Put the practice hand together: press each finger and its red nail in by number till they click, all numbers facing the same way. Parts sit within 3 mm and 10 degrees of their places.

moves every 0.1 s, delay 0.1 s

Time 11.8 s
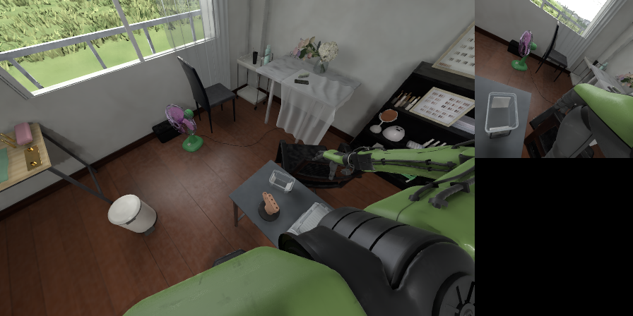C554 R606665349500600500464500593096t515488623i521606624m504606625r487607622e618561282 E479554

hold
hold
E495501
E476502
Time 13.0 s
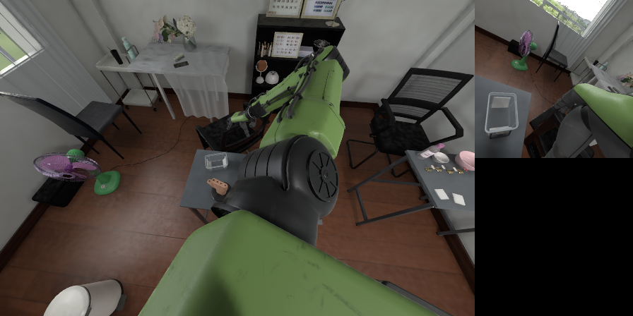C559 R492664388500600500409500542096t515488623i521606624m504606625r487607622e548559348 E434559

hold
hold
hold
hold
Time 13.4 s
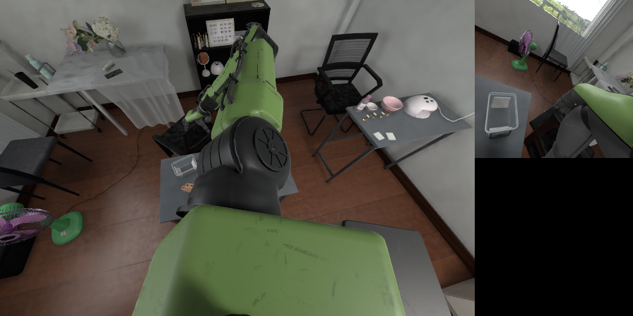C560 R450663380500600500401500515096t515488623i521606624m504606625r487607622e514559357 E419560

hold
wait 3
Ri498500500m500487500r500495501
Ri496500500m500461491r500472499
Ri495500500m501444468r501440477
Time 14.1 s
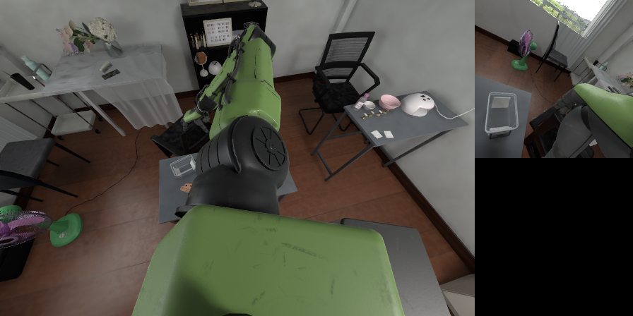C560 R449663380500600500401500515096t515488623i520606624m504598625r487603622e513559357 E418560

Rm502454454r502441452
Ri498500500m502477460r505467451
Rm501494479r502492468
Rr500500488
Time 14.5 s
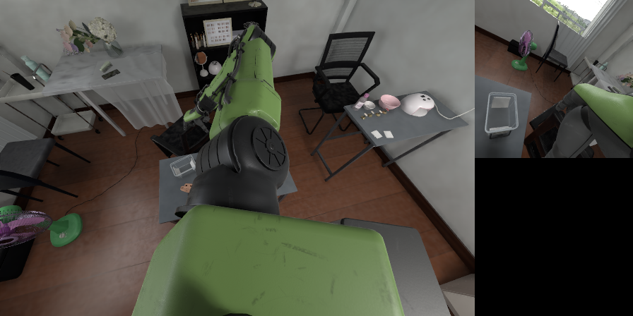C560 R449663380500600500401500515072t515488623i516604624m506544578r490540574e513559357 E418560

Rr500500495
Rm500500499 B500500497
B500500484
B500500467
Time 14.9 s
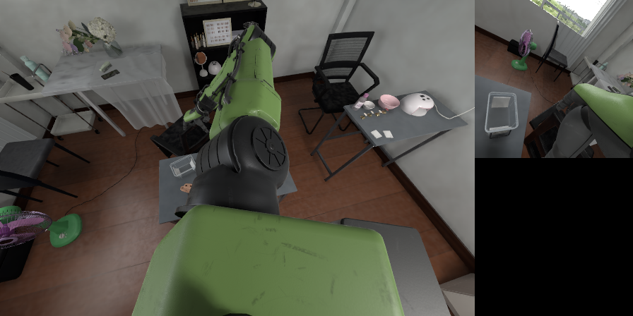C560 R449663380500600500401500515072t515488623i516606624m506544575r490540567e513559357 E418560

R502500500 B500500455
R503500501 B500500457
B500500469
hold
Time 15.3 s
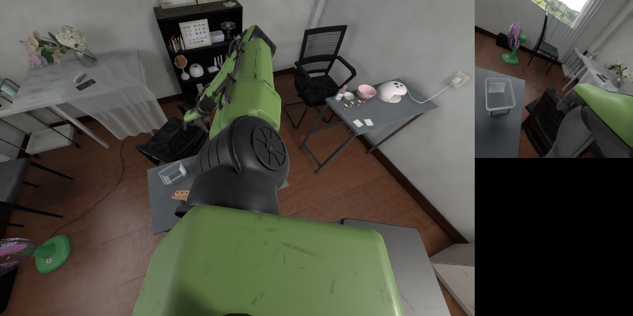C561 R449663380500600500401500515072t515488623i516606624m506544574r490540567e511559357 E418560

R496499498
hold
hold
hold
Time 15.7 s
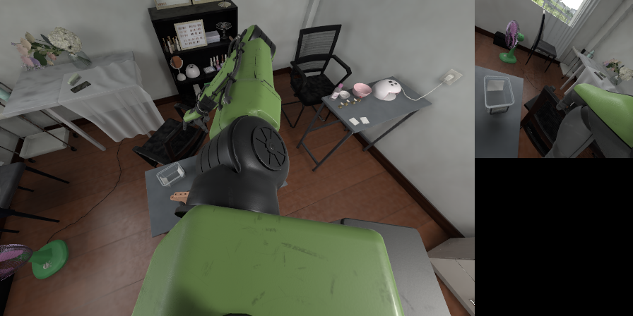C560 R449663380500600500401500515072t515488623i516606624m506544574r490540567e514559357 E418560

hold
hold
hold
R509503504500496499500t500502500i500499500
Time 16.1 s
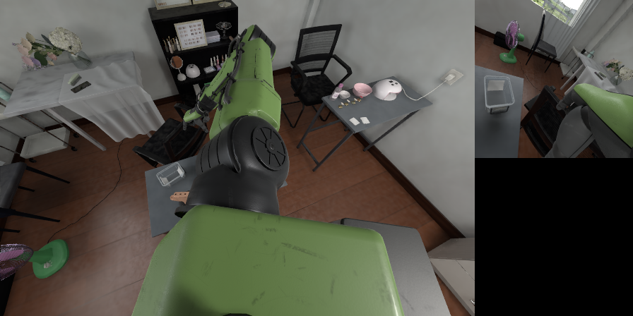C561 R448663380500600500401500515072t515488623i516606624m506544574r490540567e513559357 E418560

R522506510500492498500t500510501i500491501
R535507515500488498500t500513501i500488501
R543507517500485498500t500515501i500484501
R547505517501485498500t500513500i500486500
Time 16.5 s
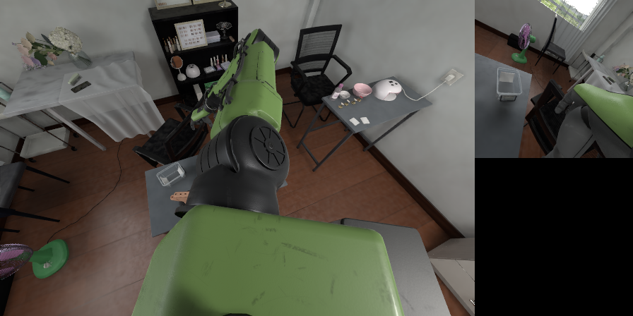C560 R459665385502600500400502501056t515499624i516595625m506544574r490540567e516560356 E418560

R548503516502485498500t500513500i500486500
R548500515502486499500t500514500i500487500
R549498515503486500500t500513500i500487500
R550497514504487500500t500510500i500488500
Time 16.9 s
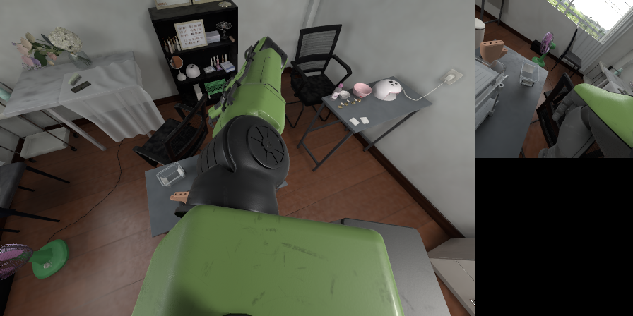C560 R480666392503600504402504479030t515515624i516577625m506544574r490540567e522564355 E418560

R549495513504488500500t500509500i500489500
R549494512505488500500t500509500i500496500
R549493511506488501500t500509500i500496500
R549491510507489501500t500504500i500496500
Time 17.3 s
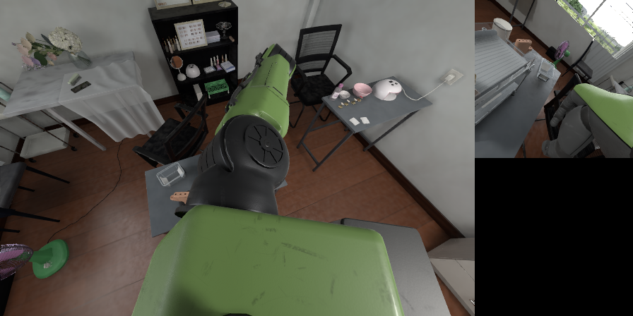C561 R502664398501599511408505461013t515527625i516566625m506544574r490540567e528567353 E418560

R550490509507489501500t500500499i500499500
R549490509508490500500t501507498i501492498m500500499r500500498
R547489508509491500500t500502500i500499500m500499500r500500499
R539490506508492500500t500507499i500493498m500500499r500500499
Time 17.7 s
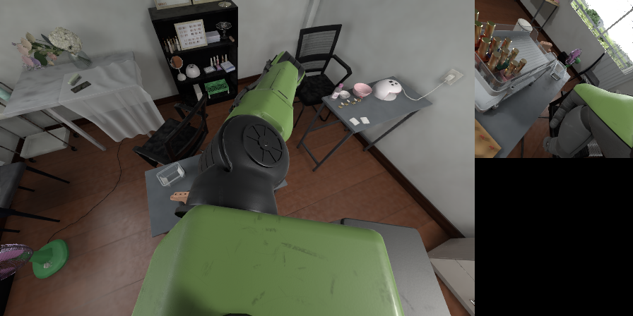C561 R523660403497597523415509448005t516532623i516561625m506544574r490541566e534570350 E418560

R529492504506494500500t501513496i502486495m500500497r500500497
R515496502503497499500t499498501i499502501m500500501r500500501
R505499500501499499500
Rm500500502
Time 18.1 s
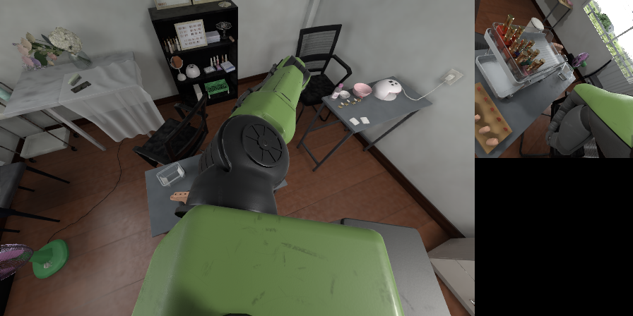C560 R533657404495595529419513442000t515537623i516556624m506543573r490540565e538571348 E418560

R499500500
hold
hold
R500501500
R500506500e500506500
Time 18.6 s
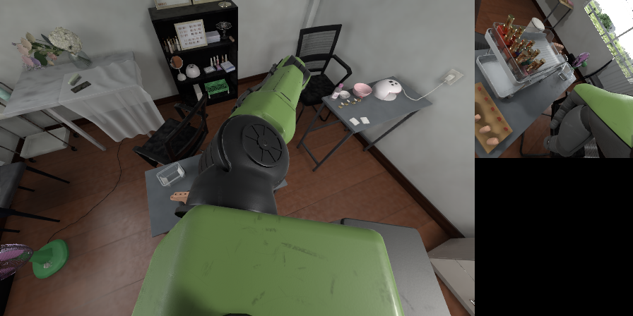C560 R533657404495595529419514442006t515531625i515562626m506544574r490540566e538571348 E418560

R500513500e500514500
R500519500e500520500
R500523501e500522500
R500528500e501523499
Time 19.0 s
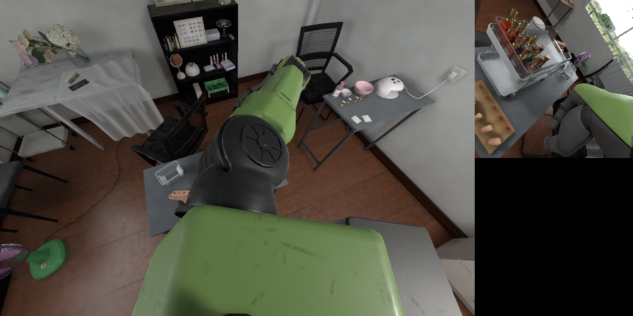C560 R533657404495595529419514442006t515531625i515562626m506544574r490540566e538570348 E418560

R500527500e501523499
R500525500e501523500
R500522501e500522500
R500523501e500522500
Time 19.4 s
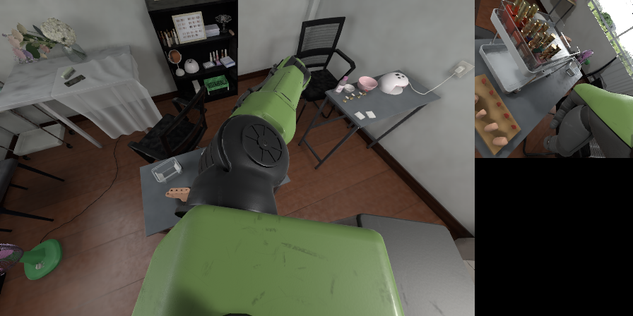C560 R533659404495595530419514443006t515531625i515562626m506544574r490540566e538570348 E418560

R500523501e500522500
R500523501e500522500
R500523501e500523500
R500522501e500522500
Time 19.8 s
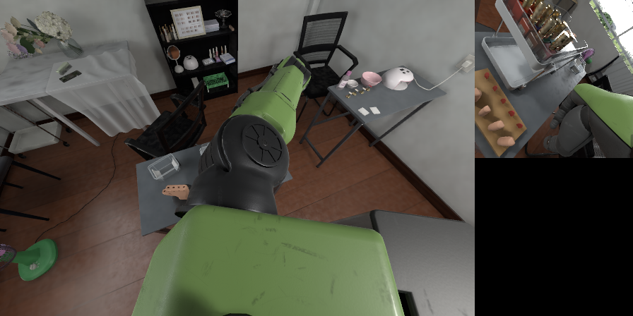C560 R533658404495595530419514443006t515531625i515562626m506544574r490540566e538570348 E418560

R500521501e500522500
R500519501e499522500
R501514500e499518500
R501506500e500509500
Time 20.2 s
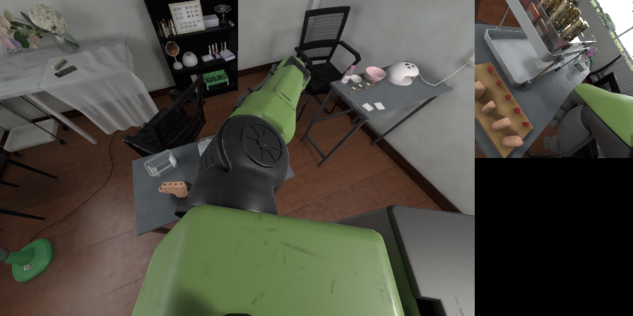C561 R533657404495595530419514442006t515531625i515562626m506544574r490540566e538570348 E418561

hold
R499500499
hold
hold
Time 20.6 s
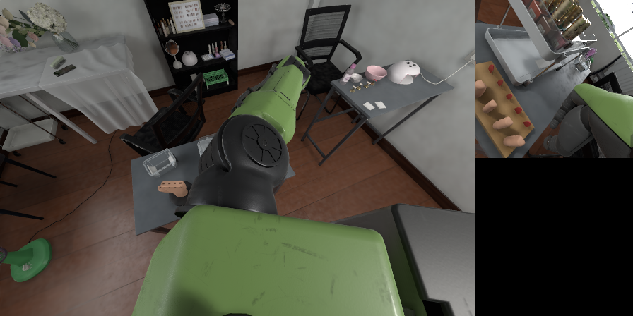C560 R533657404495595529419514442006t515531625i515562626m506544574r490540566e538571348 E418560

R495503495498502502500
R490506490495504505500
R486509484492506507500
R483512481491507507500
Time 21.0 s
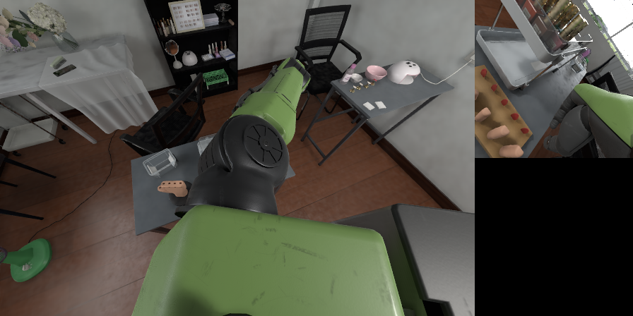C561 R530659402492596525417507445006t515531625i515562626m506544574r490540566e538572348 E418560

R485514480490508507500
R490515481491510507500
R501518483493512505500
R512520487495513502500
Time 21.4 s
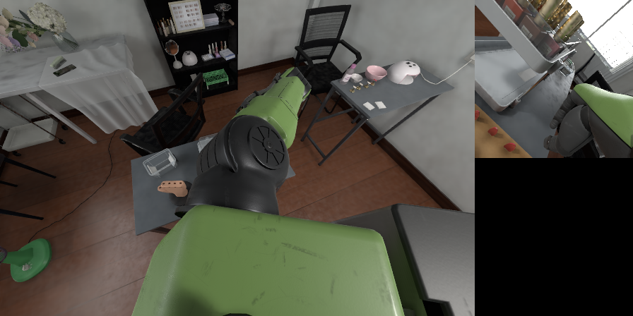C561 R525665393484598513410491457006t515531625i515562626m506544574r490540566e540577345 E418560

R518517492498512500500
R517512497500509499500
R511507499501505498500
hold
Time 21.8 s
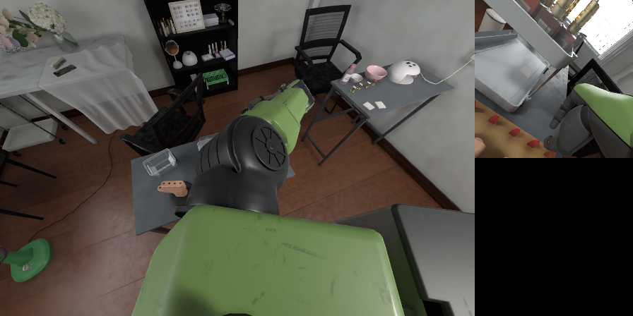C560 R532672390486598513404490472006t515531625i515562626m506544574r490540566e544583341 E418560

R500500500
hold
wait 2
R500506499502501499500
R499513499504502499500
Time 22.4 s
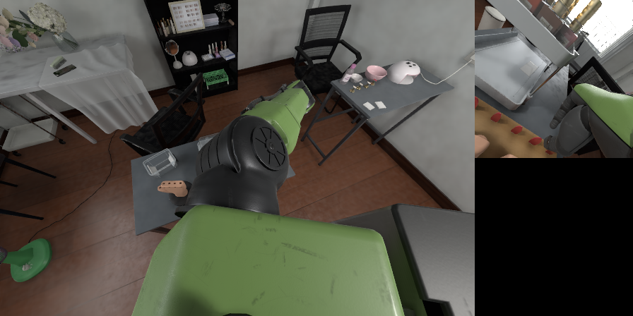C560 R532672390487598513404491473006t515531625i515562626m506544574r490540566e544583340 E418560

R499516499504503499500
R499515499504503498500
R500512499503502498500
R500508500503501499500
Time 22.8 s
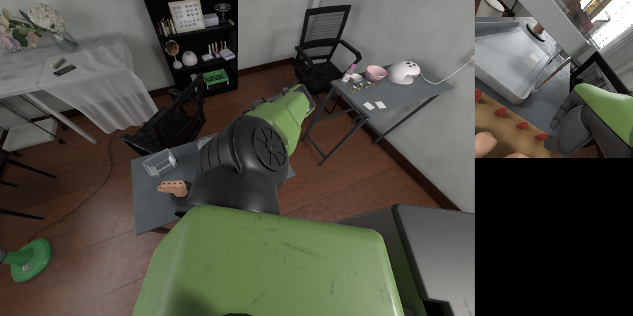C560 R532678390490598519403494476006t515531625i515562626m506544574r490540566e545585339 E418560

R500504500
hold
hold
R500500500t501506500i501495500
Rt501507500
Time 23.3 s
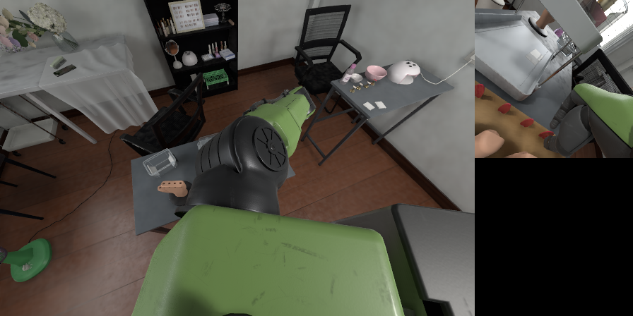C560 R532680390491597521403496476006t515531625i515562626m506544574r490540566e546586338 E418560

Ri500494500
Rt500506500i501494500
Rt500505500i501494500
Rt500503499
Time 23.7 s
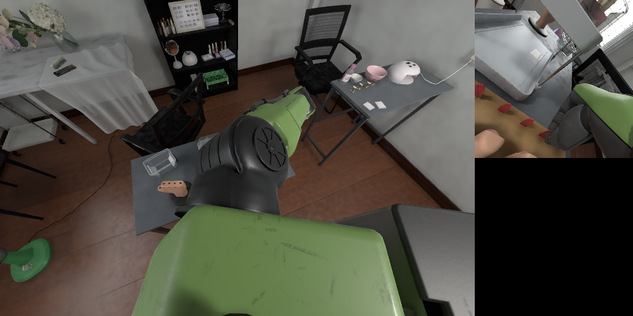C560 R532680390491597521403496477000t515538625i516556626m506543574r490540566e546586338 E418560

Rt501509496i502490496m500500499r500500499
Rt502517493i503482492m500500497r500500497
Rt503523490i504478489
Rm500500497r500500497
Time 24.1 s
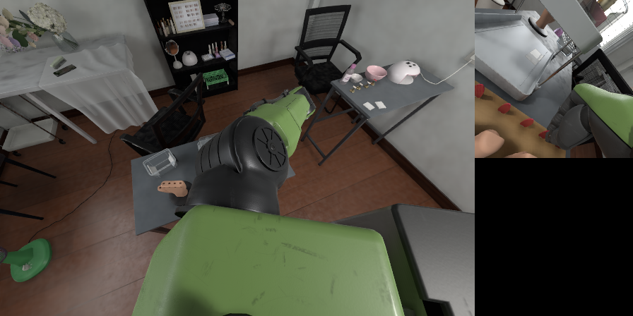C560 R532680390491597521403496477000t516540624i518553626m506544573r490541565e546586338 E418560

Rm500500497r500500497
Rm500500497
Rm500500497r500500497
hold
